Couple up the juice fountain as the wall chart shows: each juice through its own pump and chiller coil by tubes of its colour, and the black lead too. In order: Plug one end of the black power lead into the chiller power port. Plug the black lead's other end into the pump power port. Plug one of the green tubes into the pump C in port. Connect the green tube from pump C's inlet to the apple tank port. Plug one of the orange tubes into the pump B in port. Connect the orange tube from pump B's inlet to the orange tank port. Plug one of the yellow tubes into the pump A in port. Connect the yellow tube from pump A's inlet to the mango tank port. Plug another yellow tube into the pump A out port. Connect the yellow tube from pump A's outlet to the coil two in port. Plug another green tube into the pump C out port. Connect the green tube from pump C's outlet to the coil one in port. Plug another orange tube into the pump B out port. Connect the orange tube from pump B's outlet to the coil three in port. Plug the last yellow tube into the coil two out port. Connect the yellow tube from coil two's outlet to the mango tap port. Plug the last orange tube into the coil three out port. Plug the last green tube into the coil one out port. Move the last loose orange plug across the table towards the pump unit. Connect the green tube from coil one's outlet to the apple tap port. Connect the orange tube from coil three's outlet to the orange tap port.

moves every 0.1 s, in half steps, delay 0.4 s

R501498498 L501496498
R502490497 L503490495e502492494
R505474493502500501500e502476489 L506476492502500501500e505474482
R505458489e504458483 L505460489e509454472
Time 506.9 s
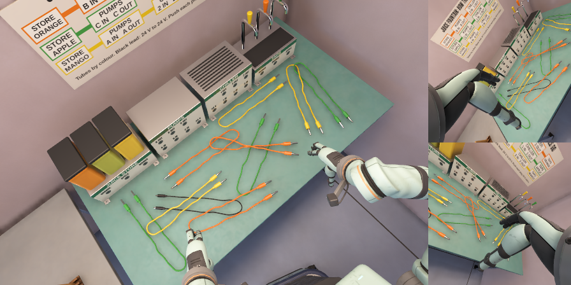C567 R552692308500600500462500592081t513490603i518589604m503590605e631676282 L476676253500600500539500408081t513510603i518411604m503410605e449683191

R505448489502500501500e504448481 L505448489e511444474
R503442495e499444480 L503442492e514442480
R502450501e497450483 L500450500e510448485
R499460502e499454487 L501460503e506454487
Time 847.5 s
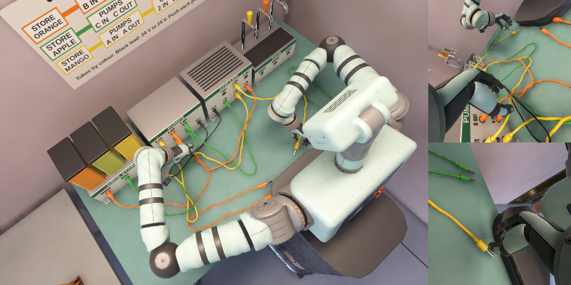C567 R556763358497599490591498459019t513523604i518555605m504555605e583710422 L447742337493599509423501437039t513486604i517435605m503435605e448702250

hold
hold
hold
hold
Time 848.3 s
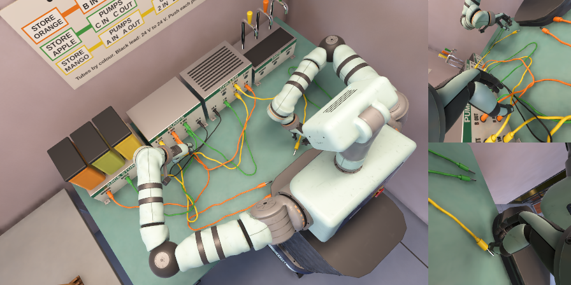C567 R556763359497600491591499459019t513523604i518555605m504555605e582710422 L447742337493599510423501437039t513486604i517435605m503435605e447702250

R504536501
R503538503
R503536500
R503524500
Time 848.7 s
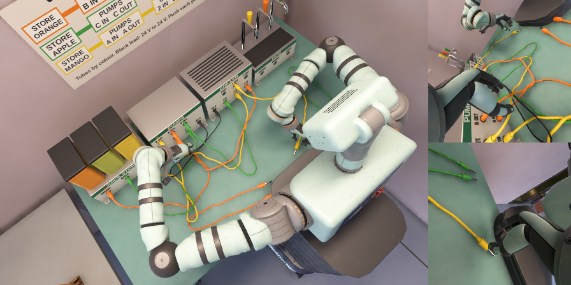C567 R556765359497600490591499459019t513523604i518555605m504555605e583712422 L447742337493599510423501437039t513486604i517435605m503435605e447702250

R503514500
hold
hold
hold
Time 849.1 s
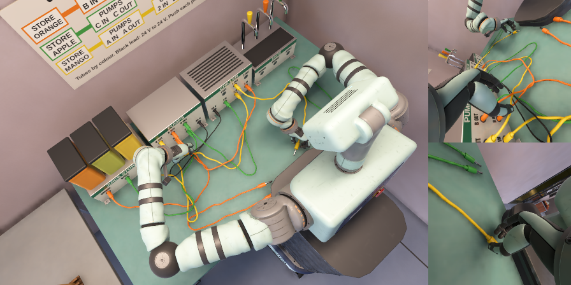C567 R556773359497599490591498459019t513523604i518555605m504555605e584719421 L447742337493599510423501437039t513486604i517435605m503435605e447702250

Rt500504500i500496500m500495500
hold
Rt500504500m500495500
Rt500505500i500496500m500495500
Rt500501500i500496500m499500500
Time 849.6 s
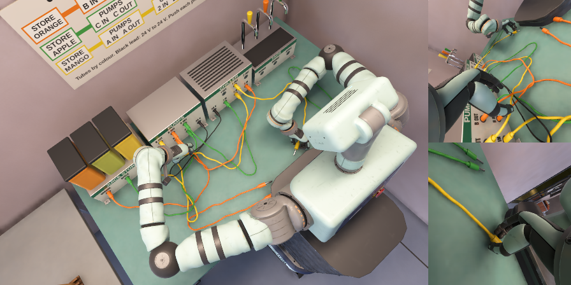C567 R556776359497600491591499459019t513523604i518555605m504555605e584720421 L447742337493599510423501437039t513486604i517435605m503435605e447702250

Rm500501500
Rt500506499i500499500m500497499
Rt501514496i499495498m500494498
Rt502520493i499490496m500493497
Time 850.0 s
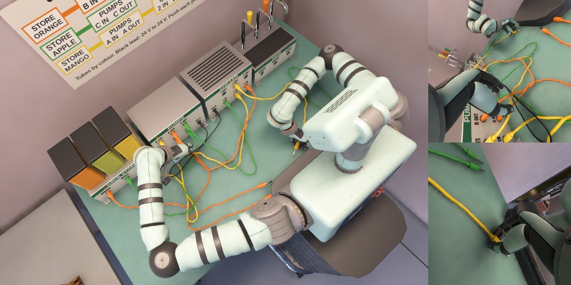C567 R556775359497600491591499459013t513525605i518551605m504550606e584720421 L447742337493599510423501437039t513486604i517435605m503435605e447702250

Rt502521492i499489495m500493497
Rm501492497
Ri500489496
hold
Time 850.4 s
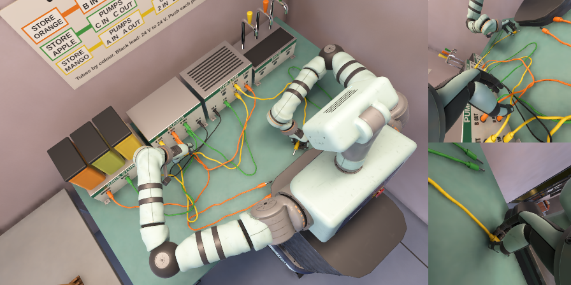C567 R556775359497600491591499459011t513526605i518550605m503549606e584720421 L447742337493599510423501437039t513486604i517435605m503435605e447702250

hold
R503492500
R503480500
R499470507500506500500
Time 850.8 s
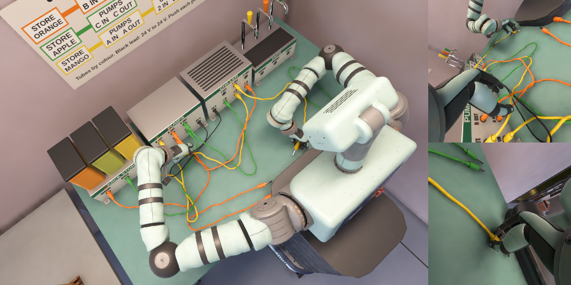C567 R556776359497600491591499459009t513527604i518550605m504549606e584720421 L447742337493599510423501437039t513486604i517435605m503435605e447702250

R496462517500516500500
R494466529500526500500
R492482538500532500500
R492494540500536500500
